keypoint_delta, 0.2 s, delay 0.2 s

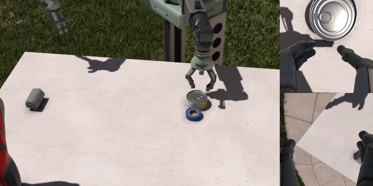R -435 994 1604, 0 100 0, 56 0 -83, 126, tips 0 -75 146, 12 74 147, -12 74 147. L 183 1151 1319, -3 99 -10, -98 -1 20, 44, tips 0 31 145, 12 -30 147, -12 -31 147. Camera 2118, -4 66 75, 100 6 0

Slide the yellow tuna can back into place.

R500500500 L496525482495501502504500500t500500500i500500500m500501500
